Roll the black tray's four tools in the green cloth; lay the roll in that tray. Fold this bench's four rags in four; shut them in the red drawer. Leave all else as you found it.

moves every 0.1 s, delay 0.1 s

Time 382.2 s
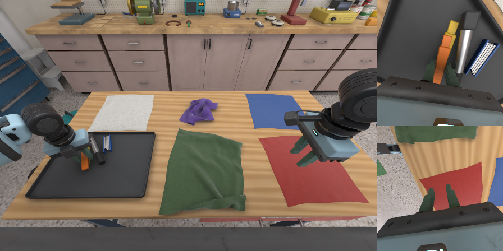C548 R576593299500600500501500600029e639552255 L404624317499600500589501546021e362558253 E500549

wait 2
L499495500
L499490500
L500486500
L501484500
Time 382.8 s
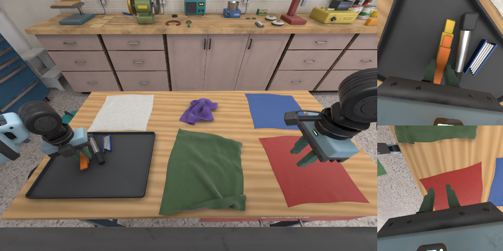C548 R576593299500600500501500600029e639552255 L404620316499600500589501546021e362557253 E500549

L504484500500502500500
L508485498500505500500
L513487496500508500500
L516487496500510500500
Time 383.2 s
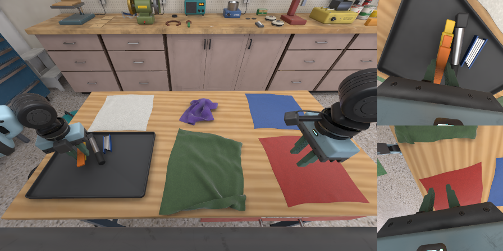C548 R576593299500600500501500600029e639552255 L407614316499600500592501540021e362556253 E500549

L515489497500509500500
L512492497500508500500
L507497497
hold
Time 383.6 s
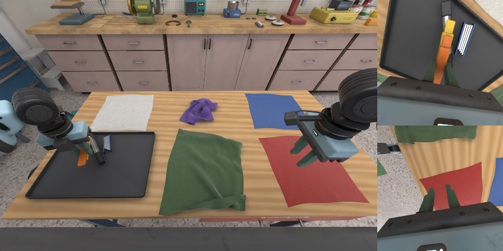C548 R576593299500600500501500600029e639552255 L412610314499600500596501529021e363556255 E500549

hold
L500500500
L501500500500501500500
L504499500500503500500
L508499499500505500500
